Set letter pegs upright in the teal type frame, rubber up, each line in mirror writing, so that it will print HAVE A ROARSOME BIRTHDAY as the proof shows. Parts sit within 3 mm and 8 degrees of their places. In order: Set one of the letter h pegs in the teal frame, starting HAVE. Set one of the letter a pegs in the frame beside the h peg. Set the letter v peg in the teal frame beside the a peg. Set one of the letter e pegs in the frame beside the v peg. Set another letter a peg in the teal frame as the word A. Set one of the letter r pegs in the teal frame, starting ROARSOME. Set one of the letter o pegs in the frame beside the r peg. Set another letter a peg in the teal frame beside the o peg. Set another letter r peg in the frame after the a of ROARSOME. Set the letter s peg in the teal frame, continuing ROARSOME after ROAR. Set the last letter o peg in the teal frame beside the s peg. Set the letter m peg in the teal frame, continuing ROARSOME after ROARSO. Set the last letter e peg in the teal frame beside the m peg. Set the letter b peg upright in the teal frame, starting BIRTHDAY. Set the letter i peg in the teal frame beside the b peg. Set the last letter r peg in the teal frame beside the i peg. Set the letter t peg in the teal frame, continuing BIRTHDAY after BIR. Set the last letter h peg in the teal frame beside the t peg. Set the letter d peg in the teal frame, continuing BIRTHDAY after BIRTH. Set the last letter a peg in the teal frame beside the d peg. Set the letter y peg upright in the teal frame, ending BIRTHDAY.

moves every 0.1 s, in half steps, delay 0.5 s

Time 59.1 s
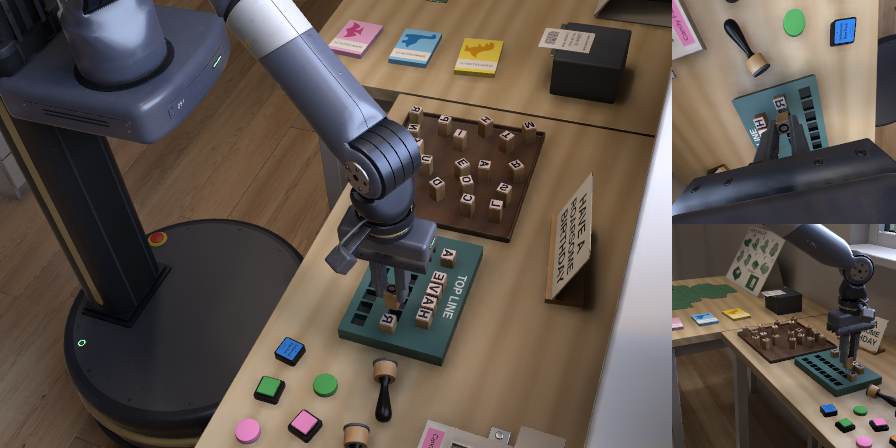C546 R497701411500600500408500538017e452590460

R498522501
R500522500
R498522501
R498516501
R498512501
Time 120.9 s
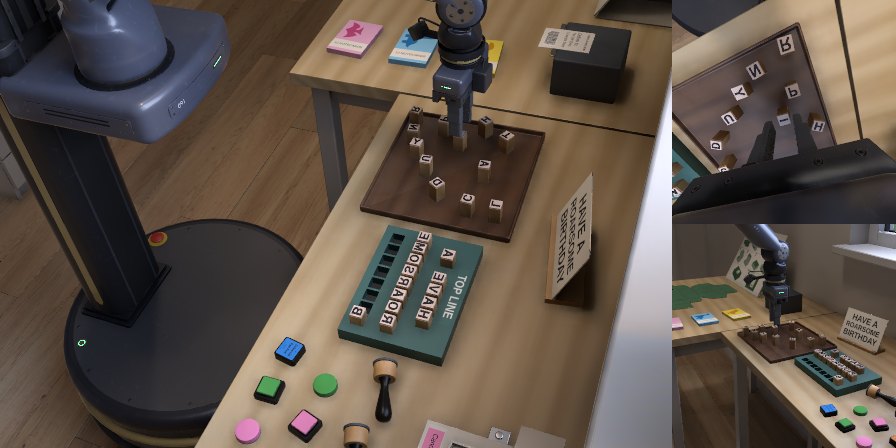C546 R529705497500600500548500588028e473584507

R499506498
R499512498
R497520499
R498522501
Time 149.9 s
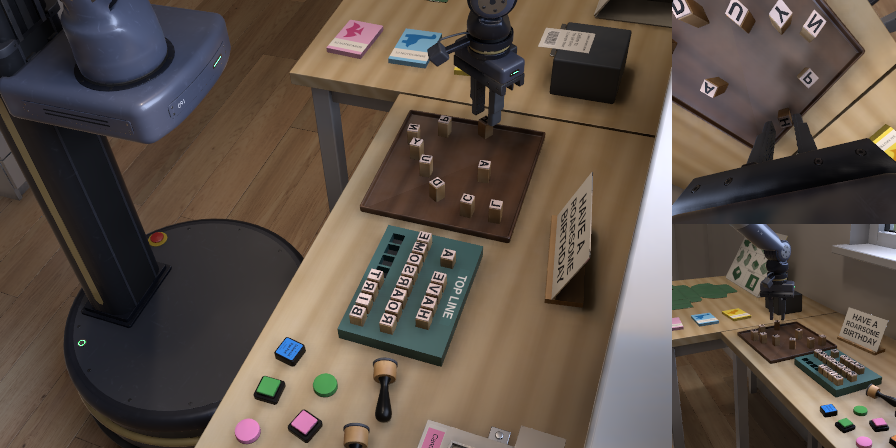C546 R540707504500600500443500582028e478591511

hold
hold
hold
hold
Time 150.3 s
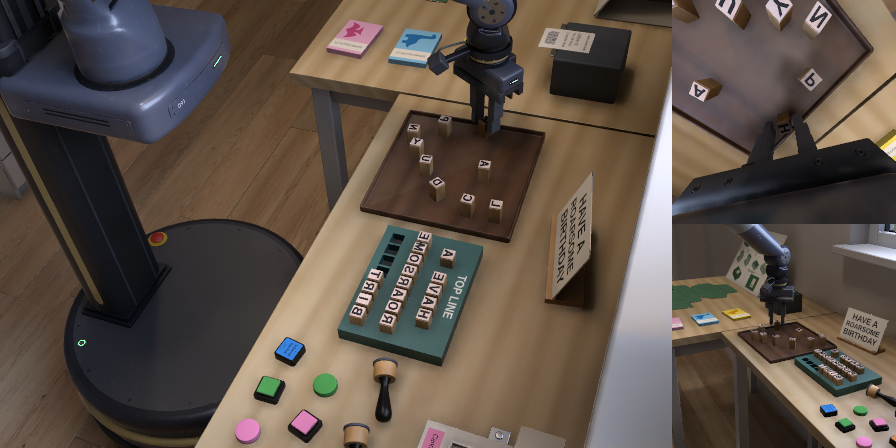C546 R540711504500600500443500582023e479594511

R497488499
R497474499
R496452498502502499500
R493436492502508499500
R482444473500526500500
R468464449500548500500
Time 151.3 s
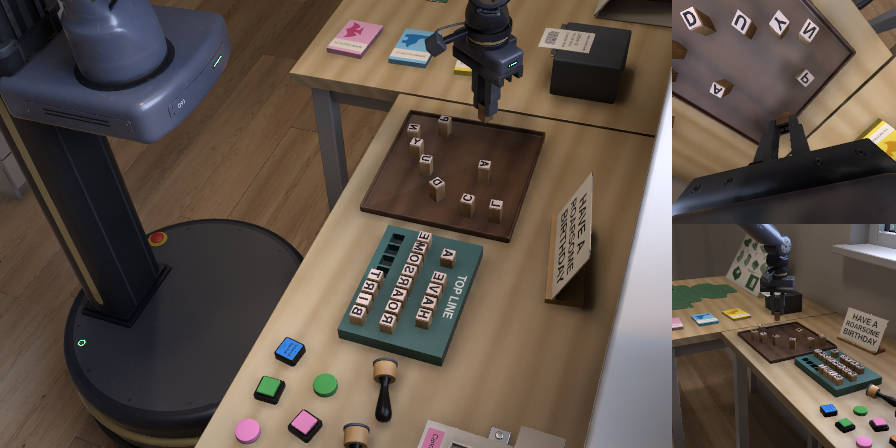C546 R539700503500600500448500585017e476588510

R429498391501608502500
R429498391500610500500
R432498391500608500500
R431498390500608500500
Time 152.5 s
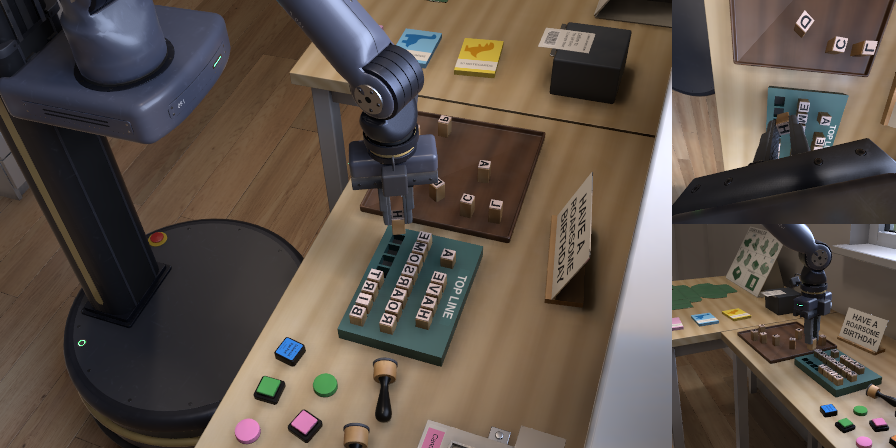C546 R499698439501600500600499492017e455577475

hold
hold
hold
hold
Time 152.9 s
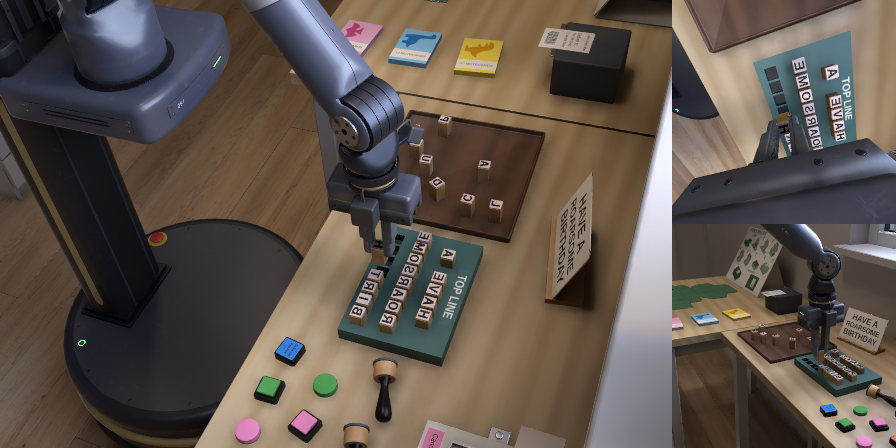C546 R494701430500600500593500462017e452579469

R500500504
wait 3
R498506501
R498516501
R498522501
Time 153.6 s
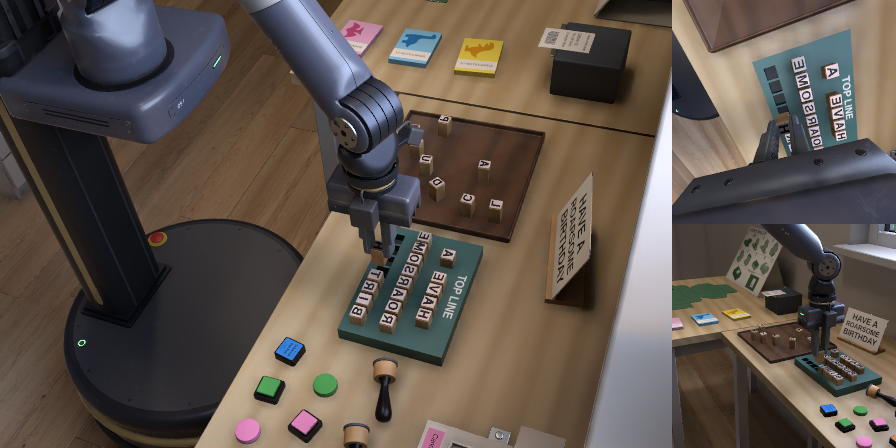C546 R494701430500600500592500462017e452579468

R498522501
R498518501
R498516501
R500512500
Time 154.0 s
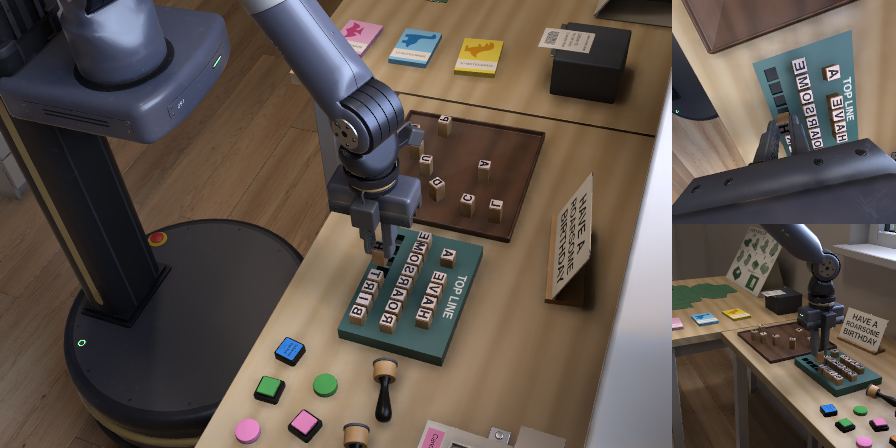C546 R494702430500600500593500462017e452580468

R498512501
R498512501
R498510501
hold
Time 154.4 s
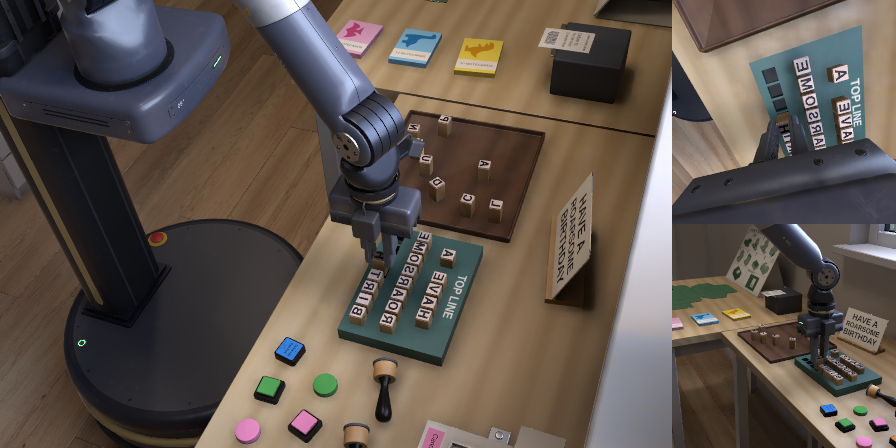C546 R494707430500600500593500462017e454583467

hold
hold
R498498501500500500511
hold
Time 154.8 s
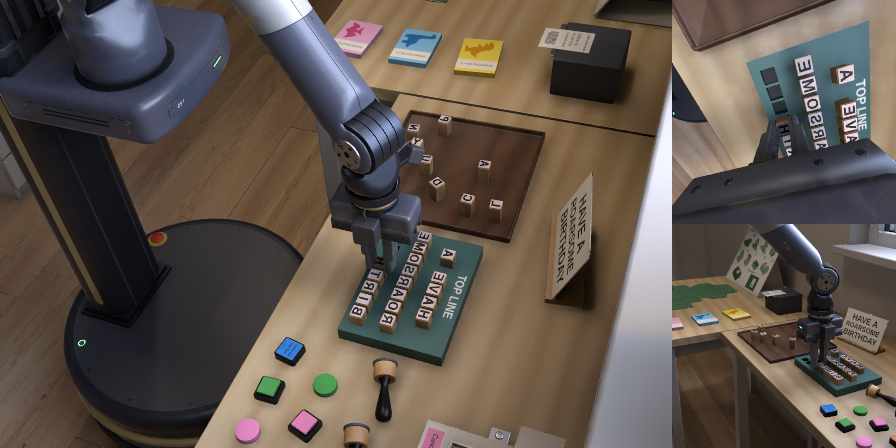C546 R494710430500600500593500462017e454585466

hold
hold
R500494500
R500482500
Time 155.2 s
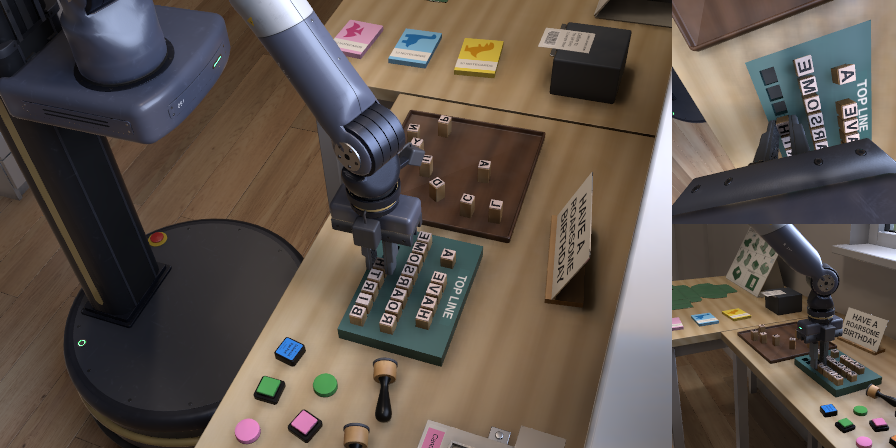C546 R494710430500600500593500462017e455585466

R499468503500498500500
R501454509500496500500
R511458523500484500500
R525476548500466500500
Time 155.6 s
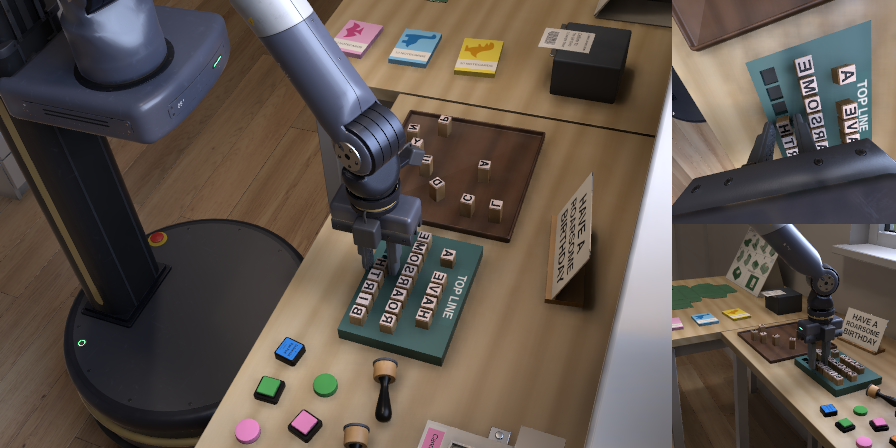C546 R494710430500600500593500462028e455585466

R542492575500448500500
R556496600500430500500
R561498608500422500500
R563500612499420498500
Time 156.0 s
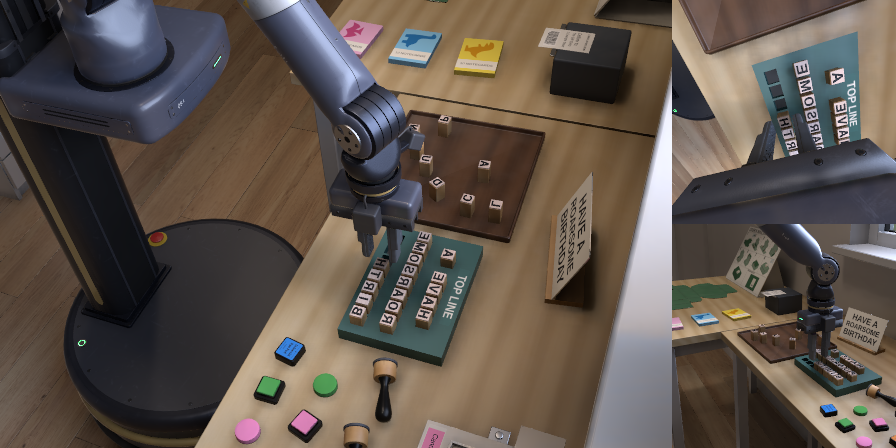C546 R495703431500600500594500465028e453581468

R556504600499430498500
R544510579500446500500
R527516551500464500500
R512518525502482499500
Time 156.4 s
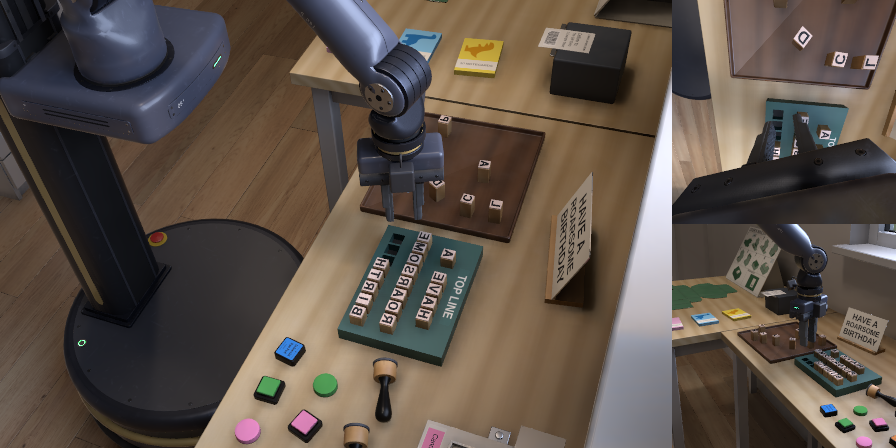C546 R505701449500600500600500507028e457578477

R502514508502494499500
R498506501
hold
R497498499500500500500
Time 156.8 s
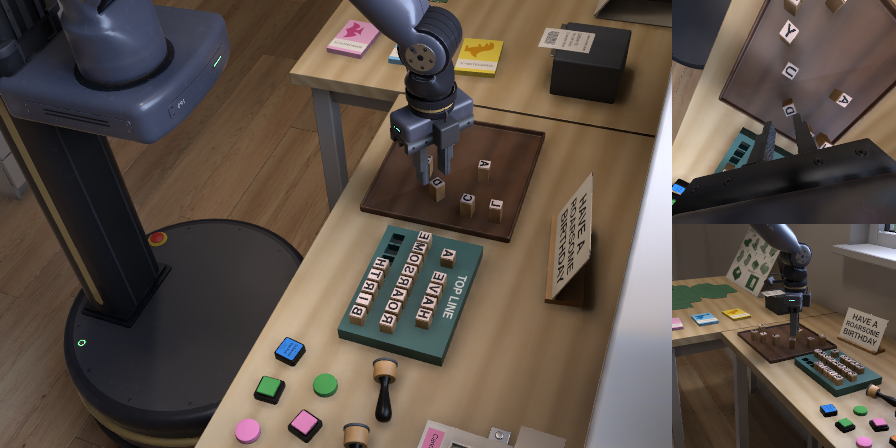C546 R516703468500600499585500552028e465579489

hold
hold
hold
hold
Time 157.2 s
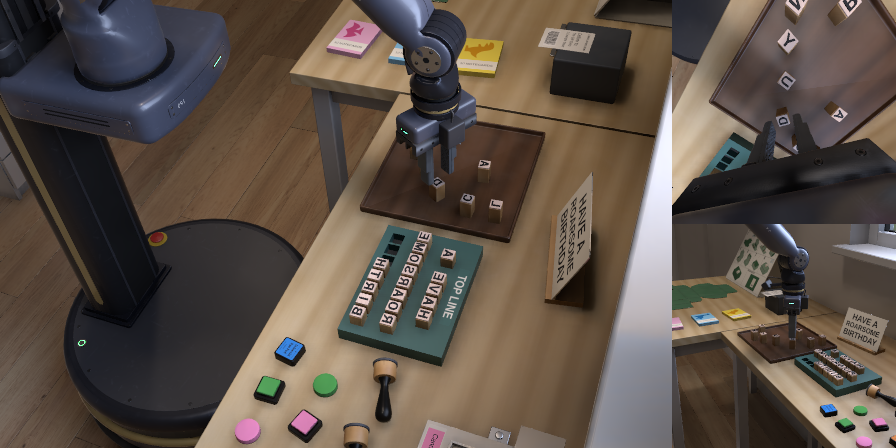C546 R517705470500600500583500556028e467581490

hold
R497498499
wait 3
R497506499
R497514499
R499520498
R500522500
R498518501
R498512501500500500472
R497506499
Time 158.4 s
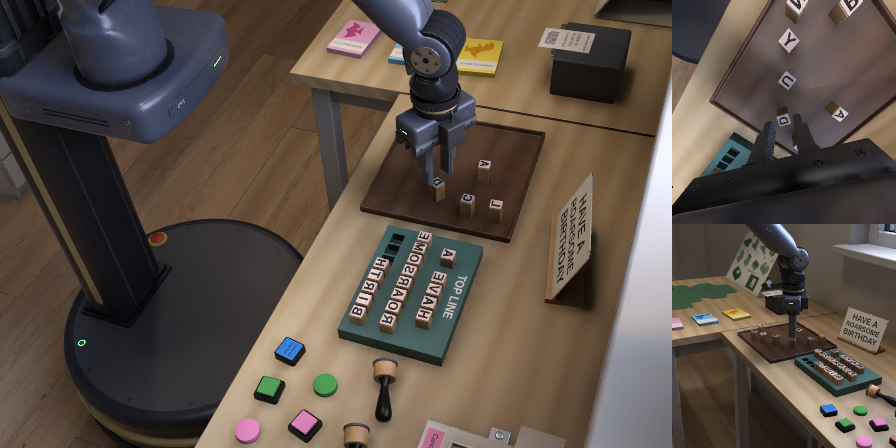C546 R517706470500600500583500556028e467582490

hold
hold
hold
R498488501
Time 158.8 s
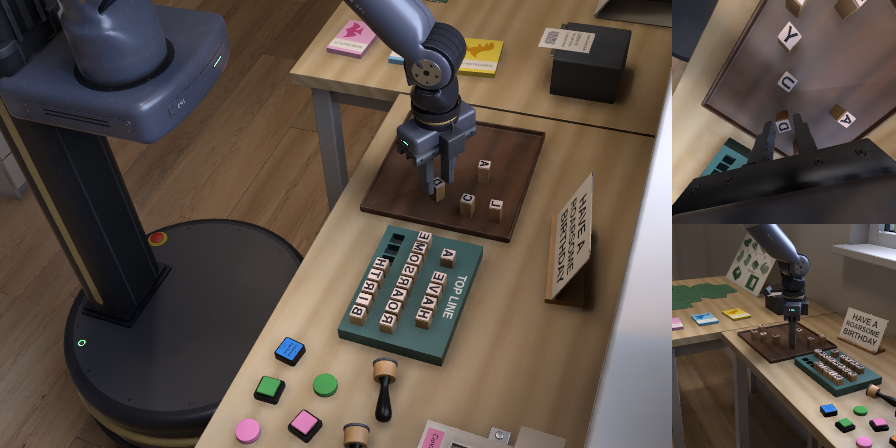C546 R517710470500600500583500556028e469585490

R498474501
R496450498500502500500
R493436492500506500500
R484444477500520500500
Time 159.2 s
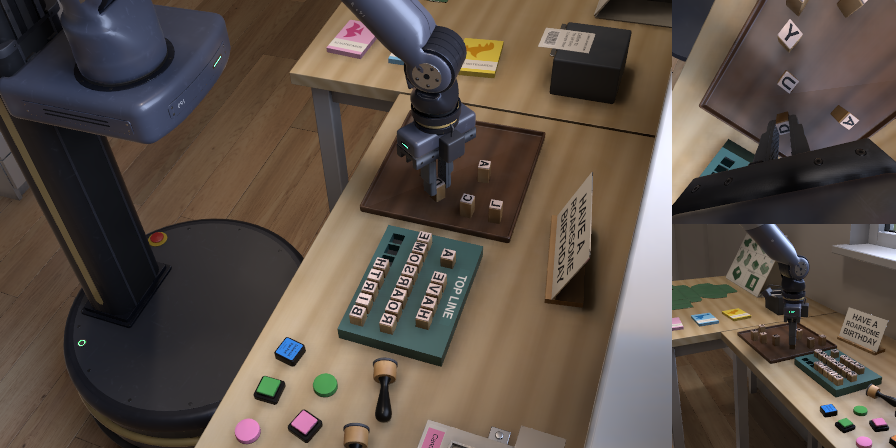C546 R517711470500600500583500556017e469586489

R473466458500536500500
R458484432500554500500
R447494413500570500500
R443498406500576500500
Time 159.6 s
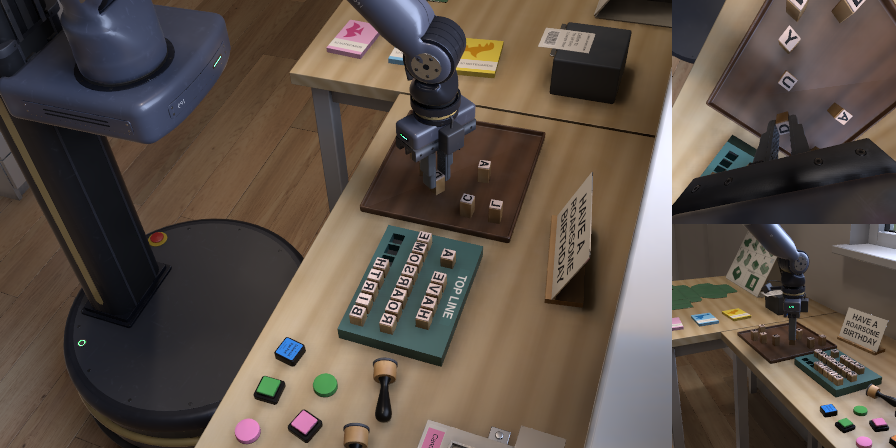C546 R517706470500600500583500556017e467582490

R441500407500576500500
R447506417500566500500
R459510434500554500500
R476512459500534500500
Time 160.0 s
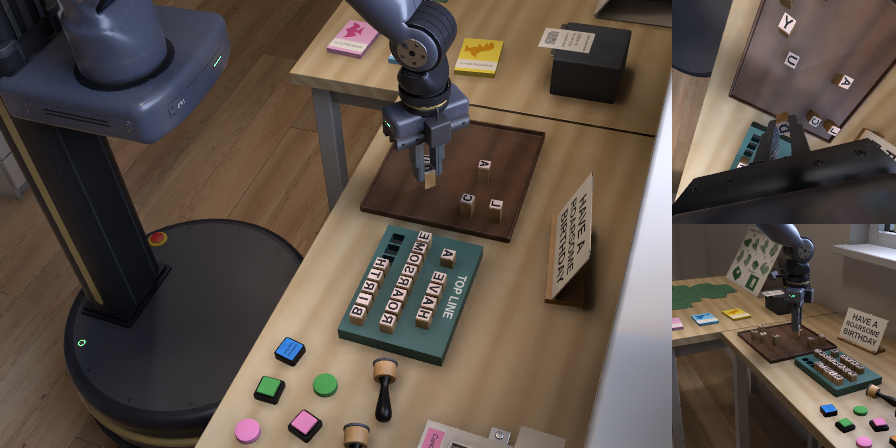C546 R512698461500600500595500533017e461576486

R486512480498518501500
R494508494
hold
hold
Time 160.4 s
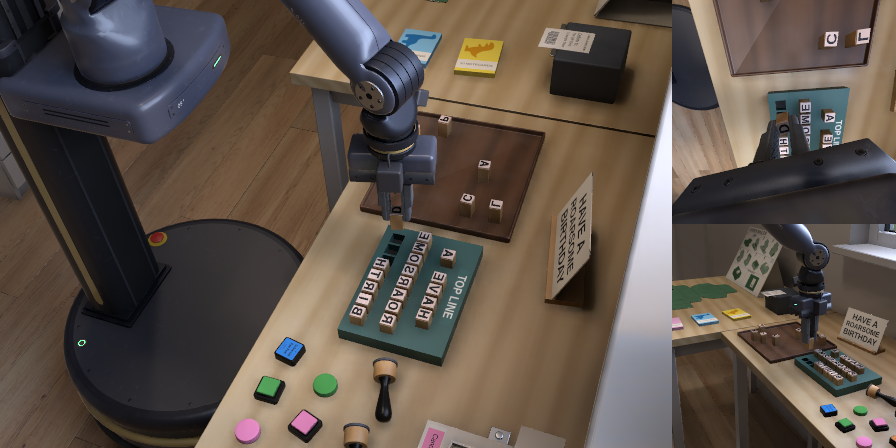C546 R500698441500600501598500478017e454577475

hold
R498508501
R498518501
R497524499
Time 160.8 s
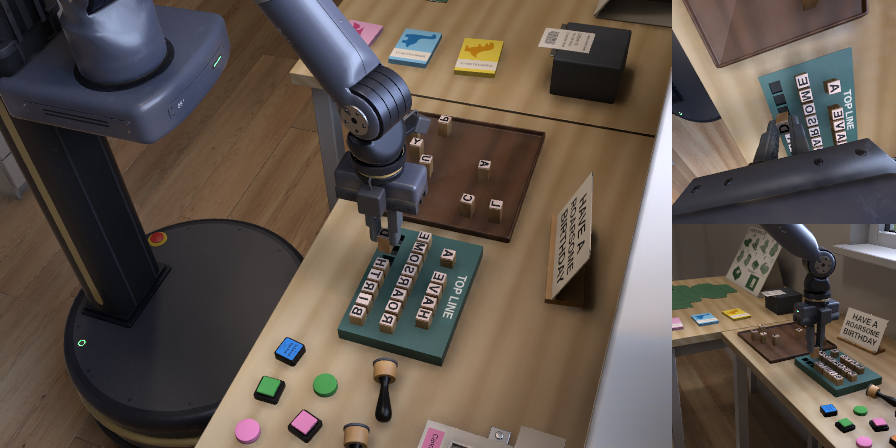C546 R496701435500600500592500462017e453579471

R497524499
R498520501
R498516501
R498514501
R500512500
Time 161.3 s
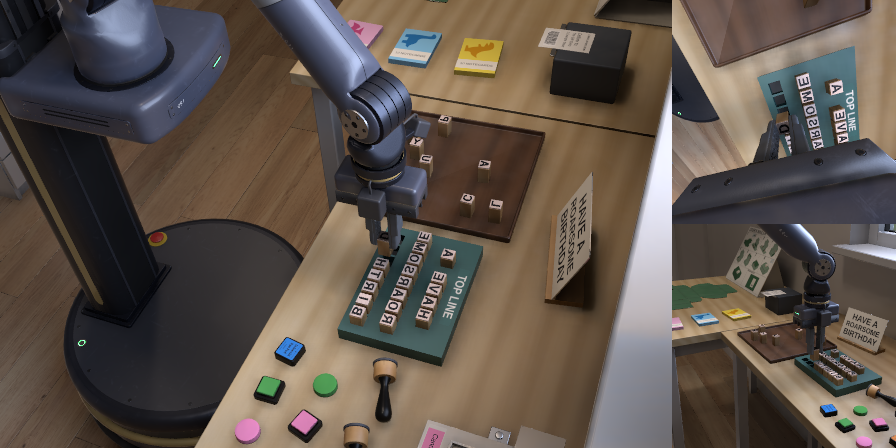C546 R496703435499600500592500462017e454580471

R500510500
R498508501
R498506501
hold
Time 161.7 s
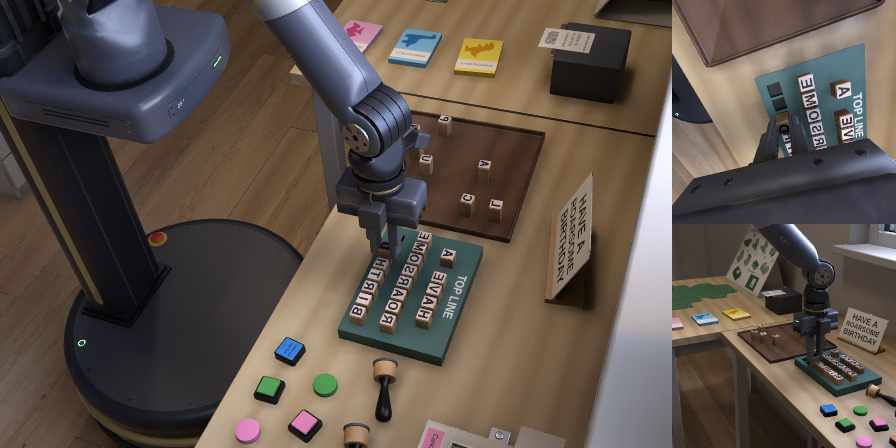C546 R496708435499600500593500462017e456583469

hold
R498498501
hold
hold
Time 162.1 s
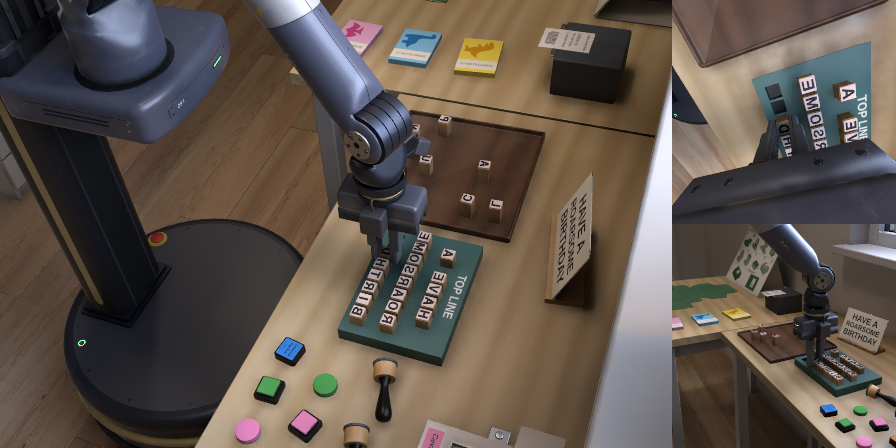C546 R496710435500600500593500462017e456585469

hold
R498498501500500500511
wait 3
R498496501
R497486499
R498472501
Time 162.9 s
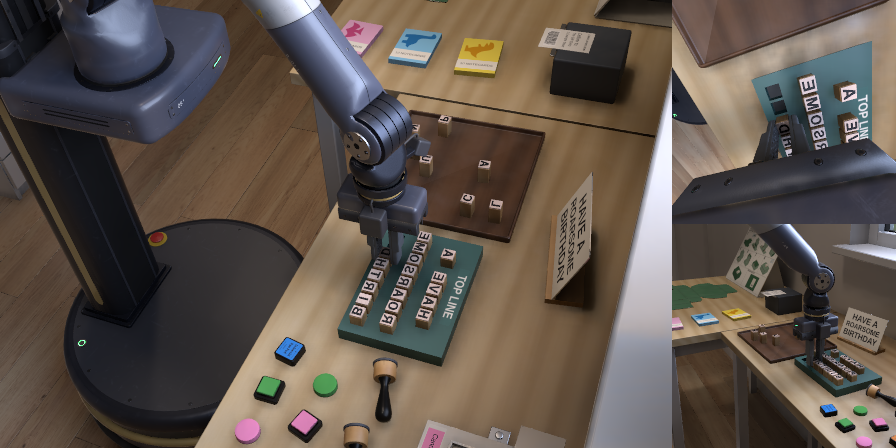C546 R496710435499600500593500462022e456585469

R503454505501500497500
R514452515
R530470536500498500500
R550488559
R570496577500496500500
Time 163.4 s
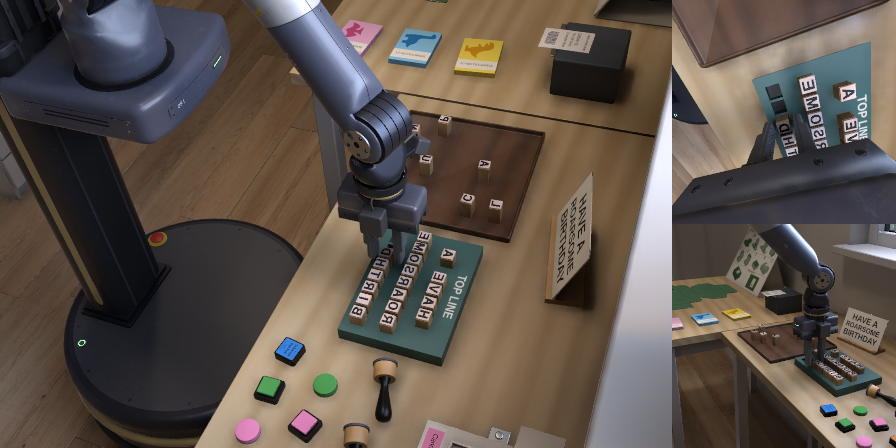C546 R496709435499600500593500462028e456584469

R582498589500494500500
R585500594500494500500
R587498597500494500500
R585498594502494499500
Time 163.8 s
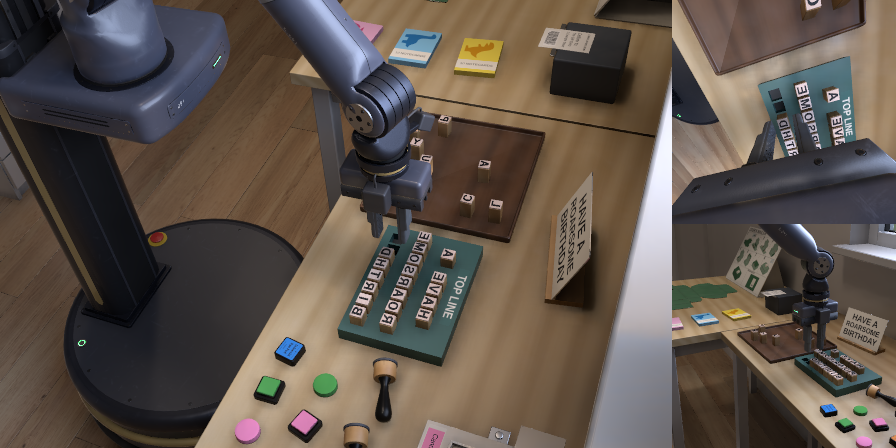C546 R500701439500600500593500462028e455579473

R577502585502496499500
R561510569502496499500
R542516548
R520518523
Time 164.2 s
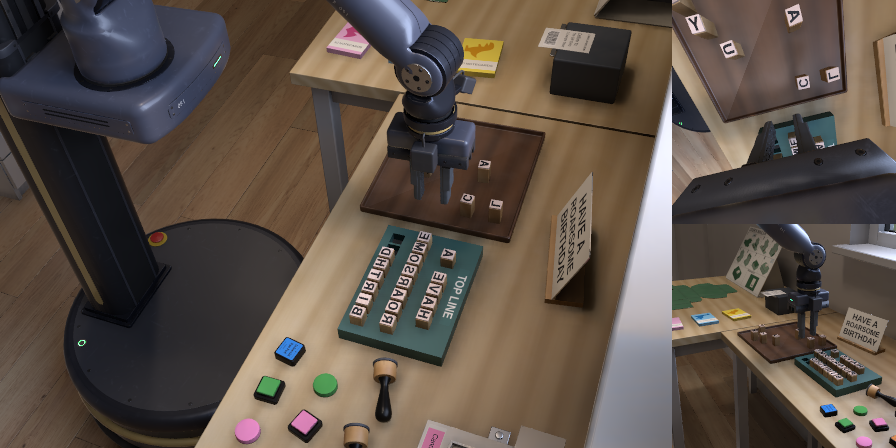C546 R517701457500600500594500466028e464581484

R507514508
R501508502
R499500498499500498500
R497498499
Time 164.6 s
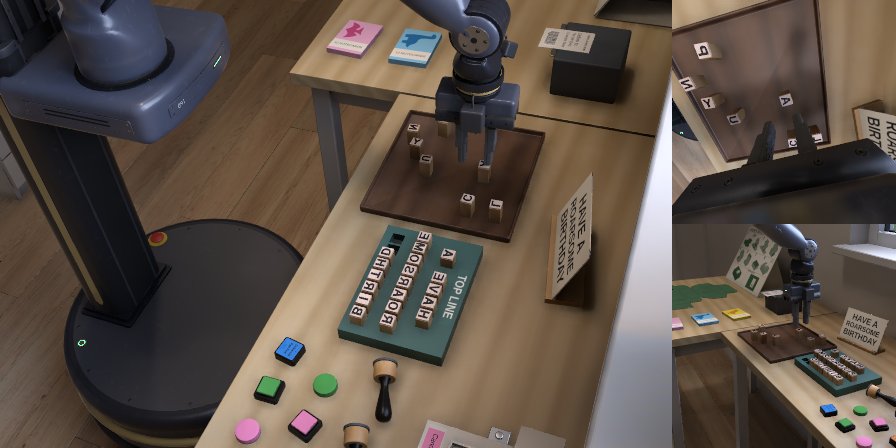C546 R533702475500600500595500469028e472588494

R497498499
hold
hold
R497506499
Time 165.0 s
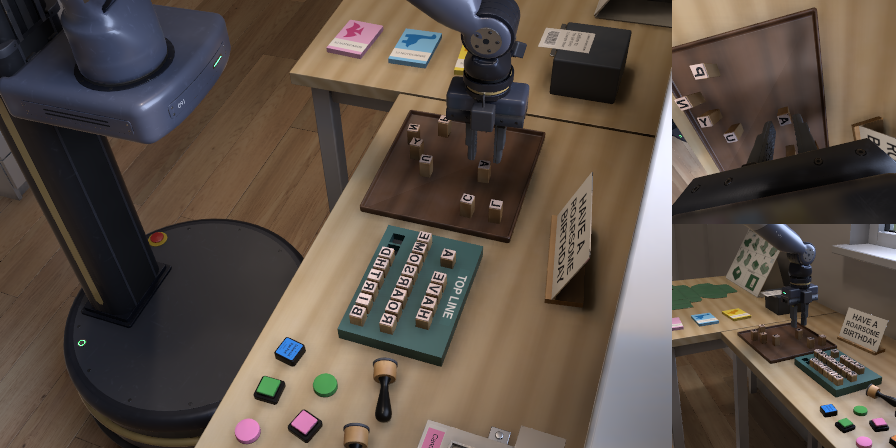C546 R536705478500600500595500470028e475591496

R497512499
R497520499
R498522501
R500520500
R500512500500500500472
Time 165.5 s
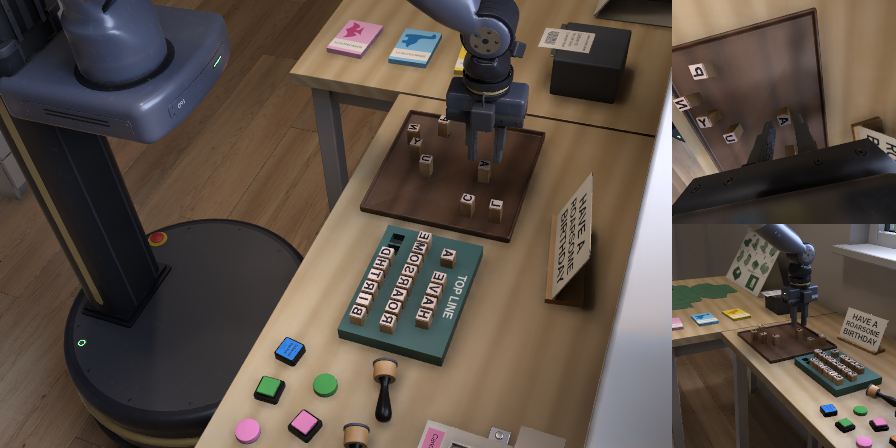C546 R536705478500600500595500470028e475591496

R497506499
hold
hold
R497498499
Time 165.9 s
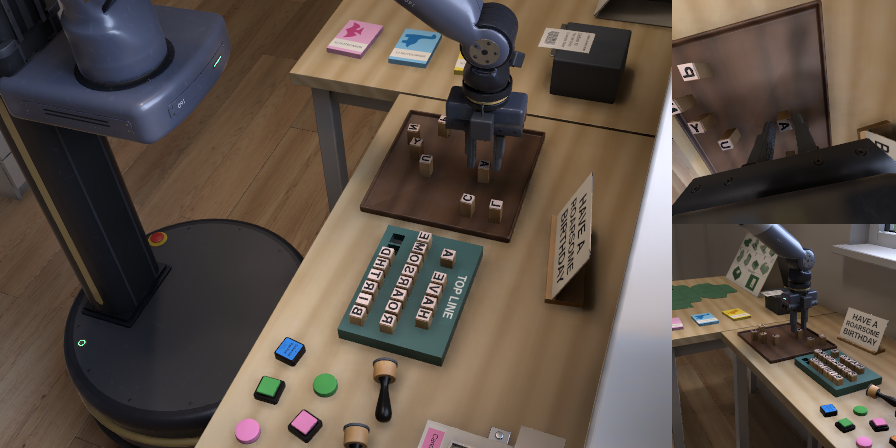C546 R536710478500600500595500470028e476594496

R497488499
R497474499
R496450498
R493434495
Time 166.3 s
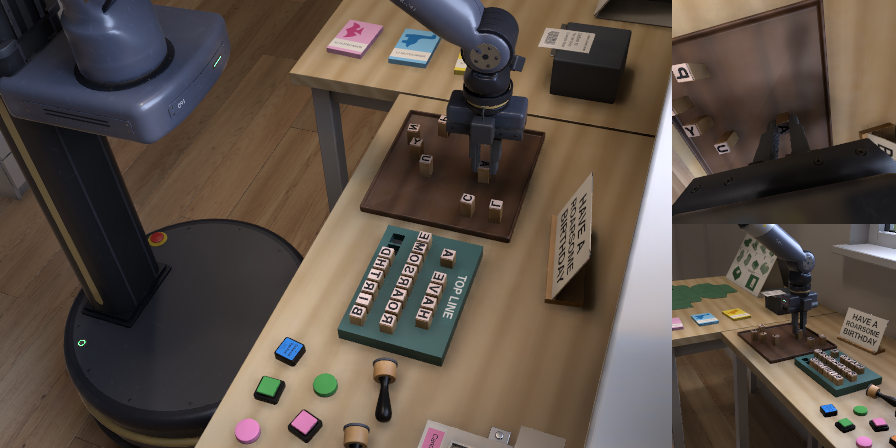C546 R536711478500600500595500470017e476595496

R479444480
R462464462500502500500
R442484444500504500500
R428494428500506500500
R419498420500506500500
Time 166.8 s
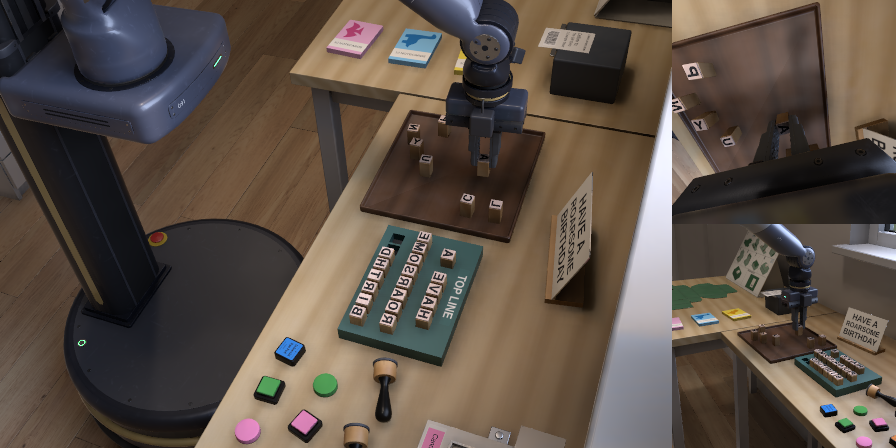C546 R536706478500600500595500470017e475591496

R419500420500504500500
R418500418500504500500
R420500422498506501500
R429504430
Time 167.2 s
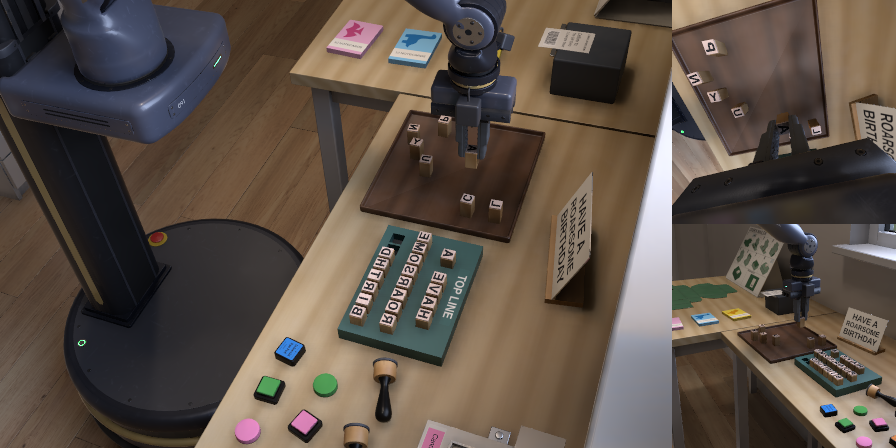C546 R529697470500600500595500468017e469583492

R442510444498504501500
R464512466
R481512483
R493508495500500500500
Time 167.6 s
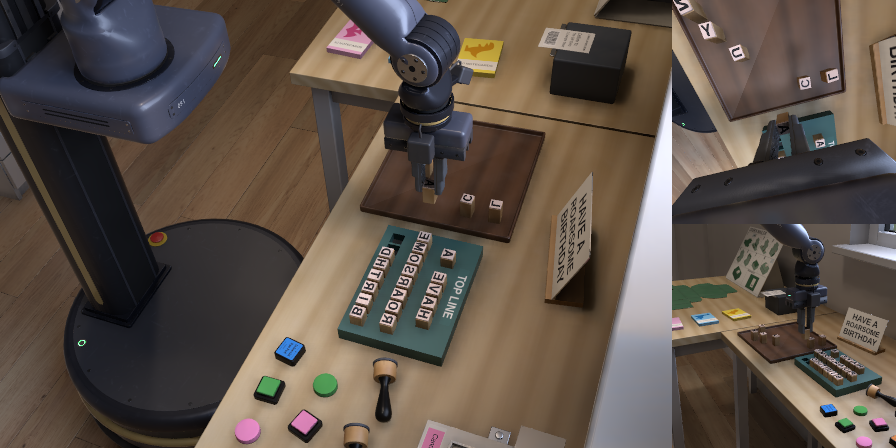C546 R511698453501600501594500465017e460578482

hold
hold
R498506501
R498514501
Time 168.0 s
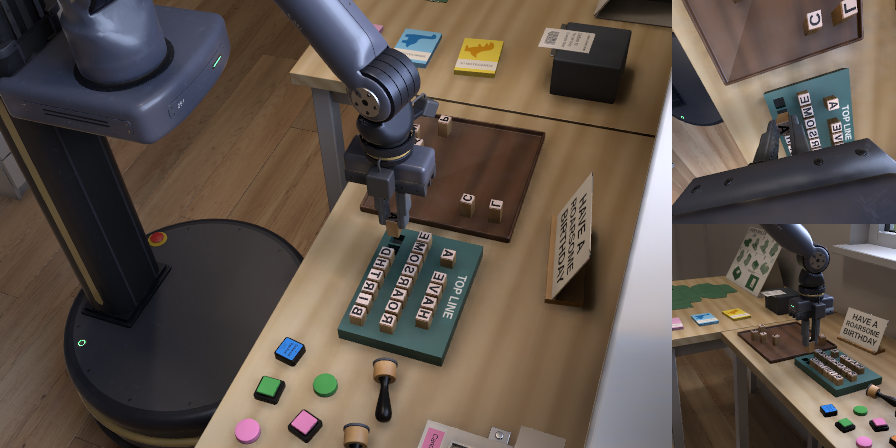C546 R499700441500600500592500462017e455577475

R498520501
R498518501
R498514501
R498508501
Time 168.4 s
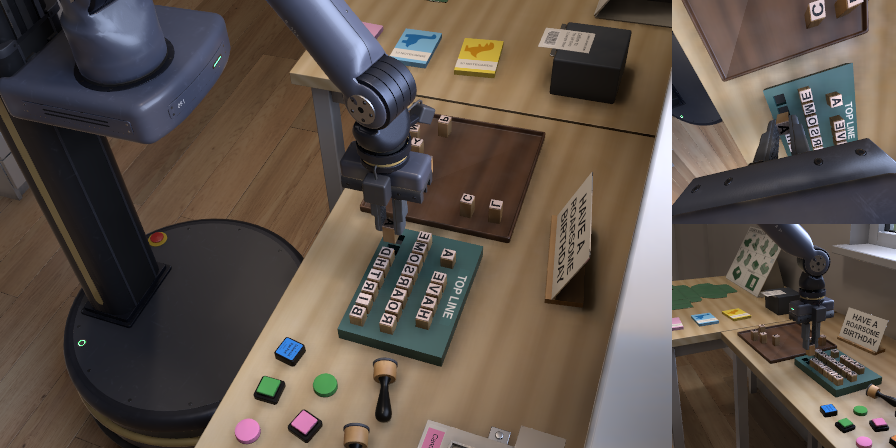C546 R498701440500600500592500462017e455578474

hold
hold
hold
hold
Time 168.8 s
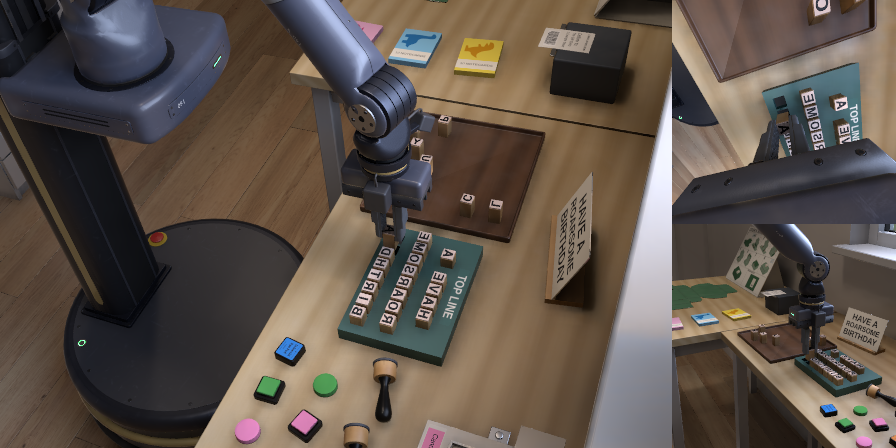C546 R498705440500600500592500462017e456580473

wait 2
R500500500
R500504500
R498508501
R498510501
R498510501
R498510501
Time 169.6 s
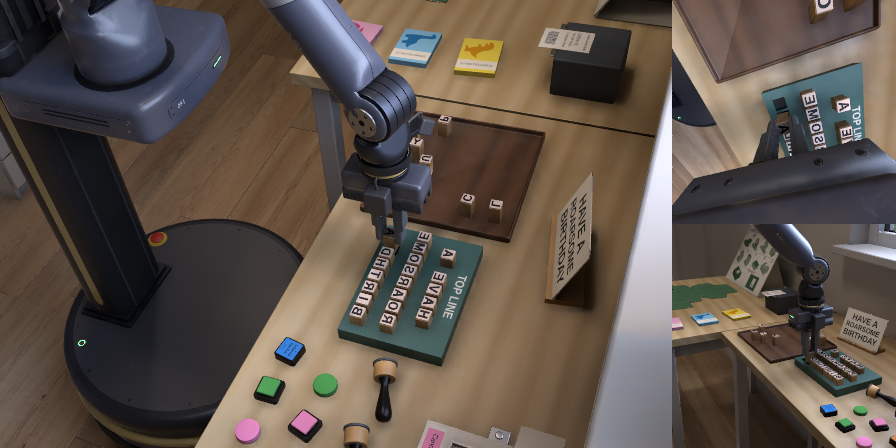C546 R498706440500600500592500462017e456581473

R498512501
R498508501
hold
hold
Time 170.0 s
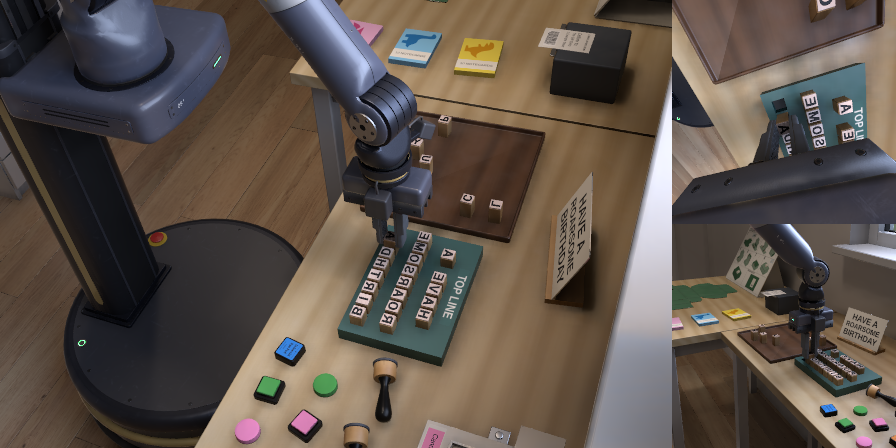C546 R498708440500600500592500462017e457582472

R497500499500500500510
R497500499500500500508
hold
hold
